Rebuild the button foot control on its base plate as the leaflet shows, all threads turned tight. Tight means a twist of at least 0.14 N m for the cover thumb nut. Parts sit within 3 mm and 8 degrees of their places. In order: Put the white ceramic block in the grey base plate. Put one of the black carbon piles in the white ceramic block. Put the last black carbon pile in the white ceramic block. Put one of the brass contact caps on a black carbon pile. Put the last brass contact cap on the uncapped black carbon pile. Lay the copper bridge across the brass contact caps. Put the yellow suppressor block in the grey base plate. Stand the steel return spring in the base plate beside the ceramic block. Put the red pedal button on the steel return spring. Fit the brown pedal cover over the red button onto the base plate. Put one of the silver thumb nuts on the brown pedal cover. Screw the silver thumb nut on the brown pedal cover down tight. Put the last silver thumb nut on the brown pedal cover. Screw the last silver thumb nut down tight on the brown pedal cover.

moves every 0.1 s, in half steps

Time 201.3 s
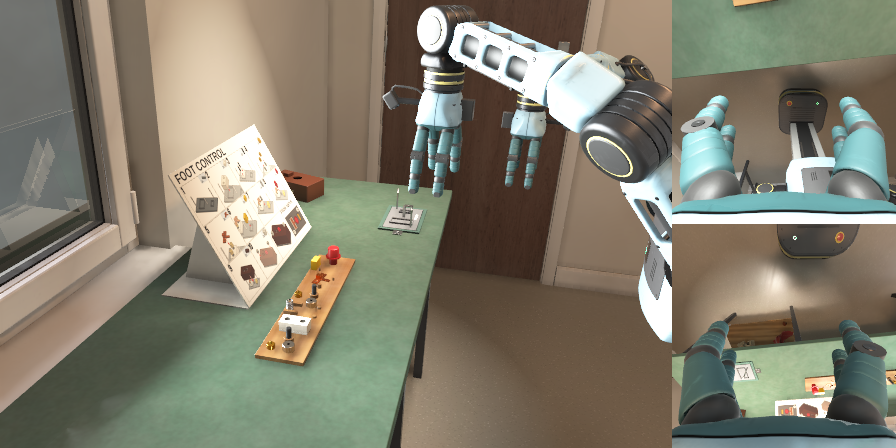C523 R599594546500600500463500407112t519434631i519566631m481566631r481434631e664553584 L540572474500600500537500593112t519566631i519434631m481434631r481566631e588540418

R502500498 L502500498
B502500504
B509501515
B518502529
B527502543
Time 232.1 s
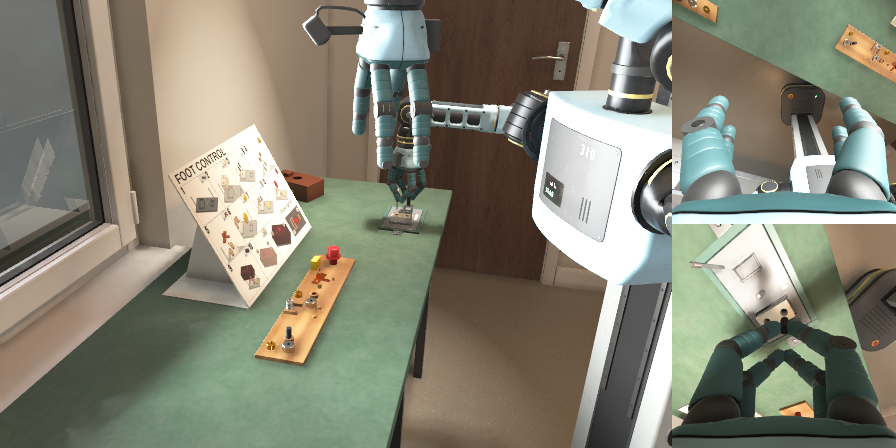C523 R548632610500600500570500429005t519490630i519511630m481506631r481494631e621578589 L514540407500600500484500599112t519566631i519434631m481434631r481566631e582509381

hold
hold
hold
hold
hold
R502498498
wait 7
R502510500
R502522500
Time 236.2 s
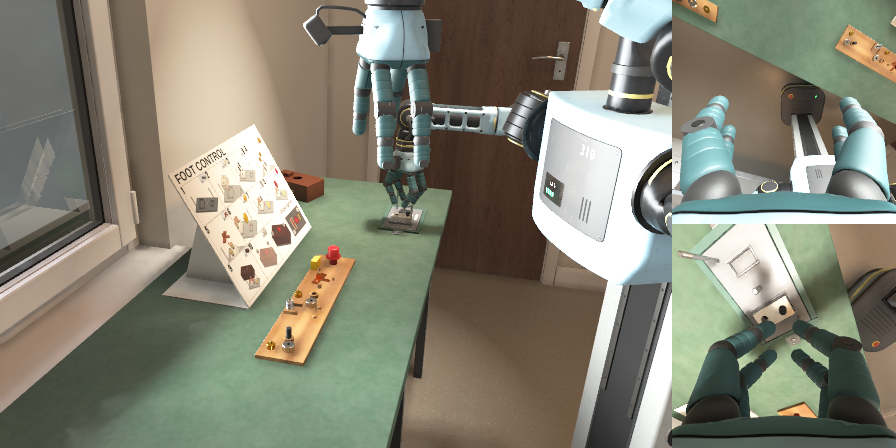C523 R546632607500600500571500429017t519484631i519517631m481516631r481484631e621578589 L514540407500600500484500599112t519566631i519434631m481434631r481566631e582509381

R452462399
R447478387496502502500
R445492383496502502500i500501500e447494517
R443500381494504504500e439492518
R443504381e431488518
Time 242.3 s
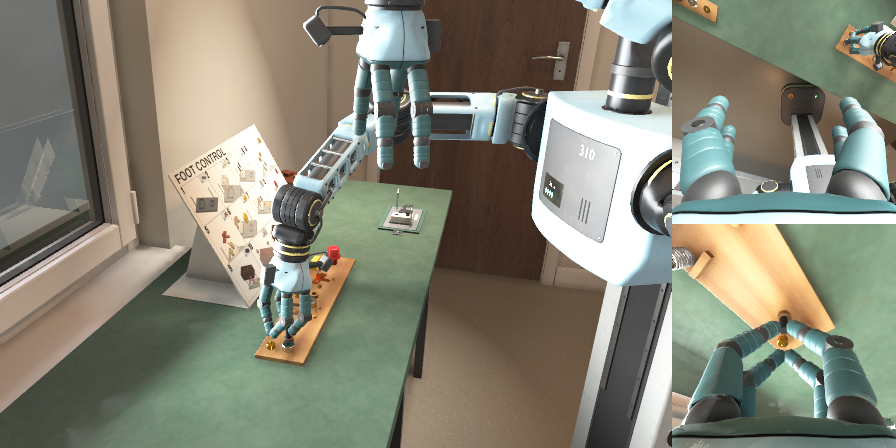C523 R478643471487599490562500421004t519490631i519510631m481506630r481495631e527562535 L514540407500600500484500599112t519566631i519434631m481434631r481566631e582509381

R502470506
R512458527500502500500
R525454555500504500500
R537462586500508500500
R547470607500508500500
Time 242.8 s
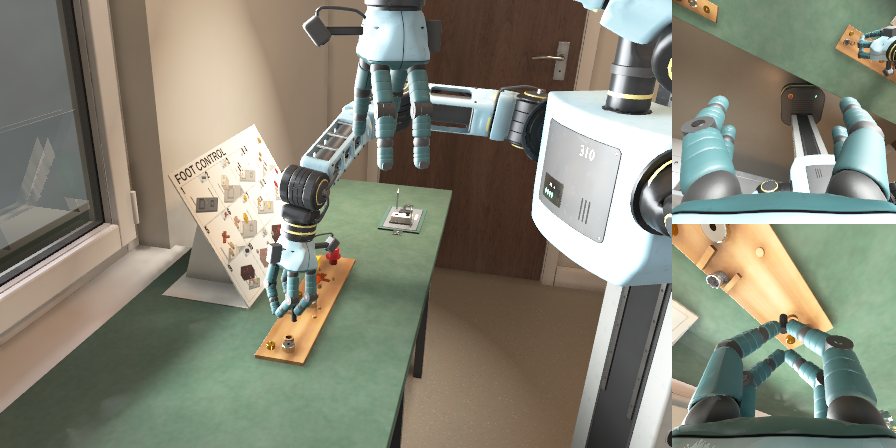C523 R481635478486598490560500420004t519489631i519510631m481506630r481495631e530557545 L514540407500600500484500599112t519566631i519434631m481434631r481566631e582509381

R553482619500510500500
R556488623500510498500
R556492623500510498500
R556494625502510498500e574498602
R556496625502510498500e582502595
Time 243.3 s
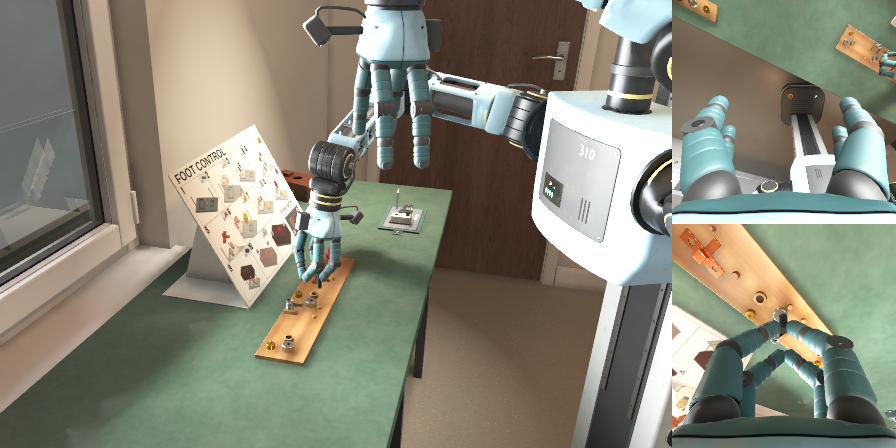C523 R492632505485598490554500416004t519489631i519510631m481506630r481495631e543555570 L514540407500600500484500599112t519566631i519434631m481434631r481566631e582509381

R558496625502510498500
R558496623500512498500
R558496623500512498500
R556496625502510498500
R556496625502510498500
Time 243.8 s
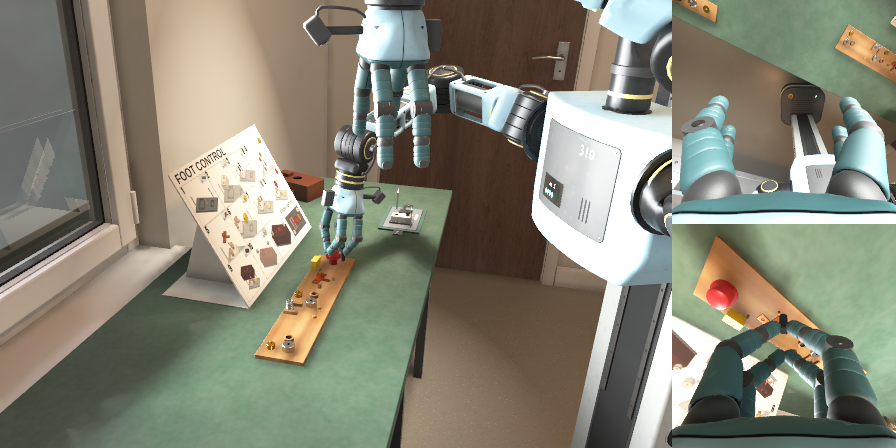C523 R504631532484598491547500412004t519489631i519510631m481506630r481495631e566560589 L514540407500600500484500599112t519566631i519434631m481434631r481566631e582509381

R556494625502510498500
R558496623502510500500
R558496623502510500500
R558496625502510498500e615546505
R556494625502512498500e606544496
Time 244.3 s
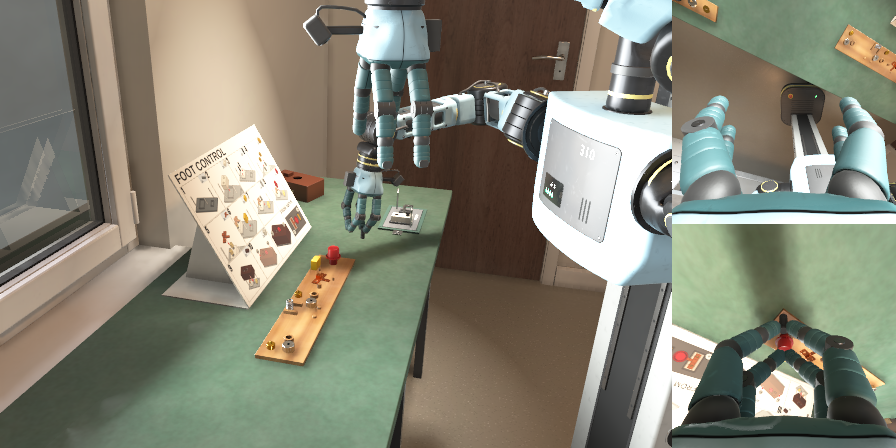C523 R515630559483598492541500409004t519489631i519510631m481506630r481495631e594569595 L514540407500600500484500599112t519566631i519434631m481434631r481566631e582509381

R556496623502512498500e593540488
R556496623502512500500
R558496625502510500500
R558494625502510500500e565516482
R558494625502510498500e551514483
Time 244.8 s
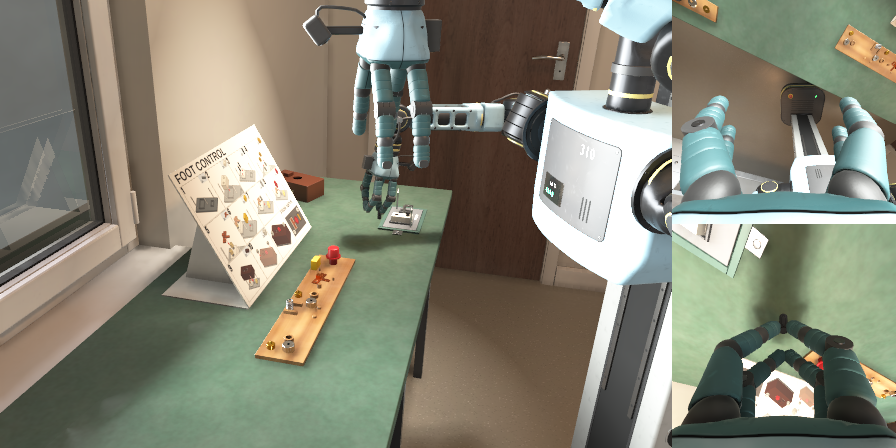C523 R527629586483598493533499406004t519489631i519510631m481506630r481495631e613576592 L514540407500600500484500599112t519566631i519434631m481434631r481566631e582509381

R555494621502510498500e539510486
R553496617502510498500e529508488
R548502603502510500500
R541508586502508500500
R527514556
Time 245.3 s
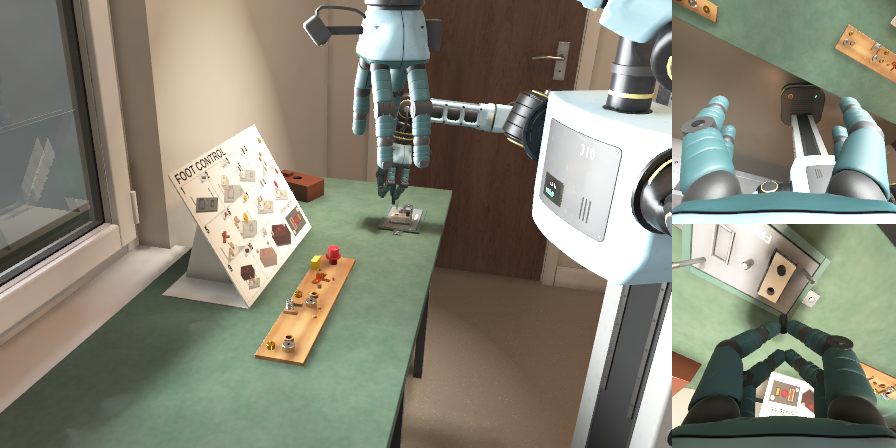C523 R537629610483598494527499404004t519489631i519510631m481506630r481495631e620578590 L514540407500600500484500599112t519566631i519434631m481434631r481566631e582509381

R516516531
R507512512
hold
hold
hold
hold
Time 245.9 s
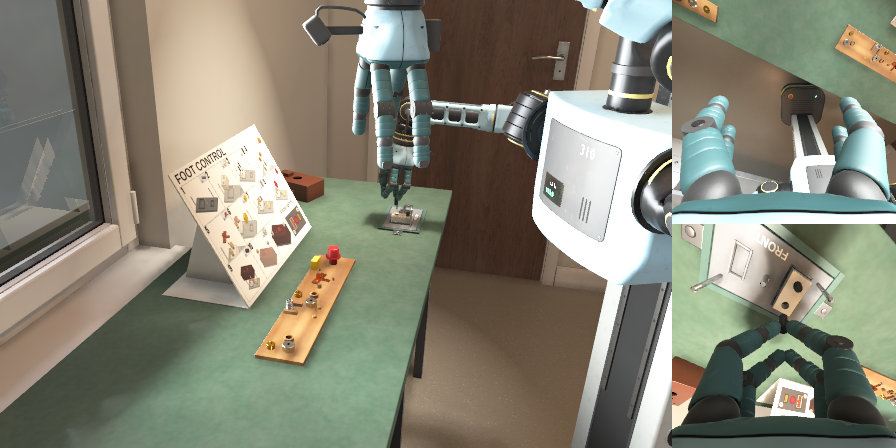C523 R539631614483598495526500403004t519489631i519510631m481506630r481495631e620578589 L514540407500600500484500599112t519566631i519434631m481434631r481566631e582509381

hold
R502498498
R502498496
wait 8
R504510498
R506522498
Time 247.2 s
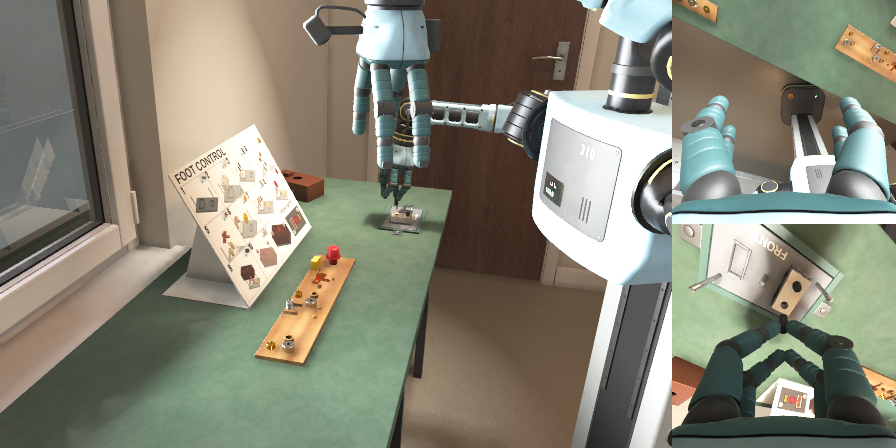C523 R539632614483598495526500403004t519489631i519510631m481506630r481495631e620578589 L514540407500600500484500599112t519566631i519434631m481434631r481566631e582509381

R506534498
R504538498e500510498
R504536498
R502530500
R502524500
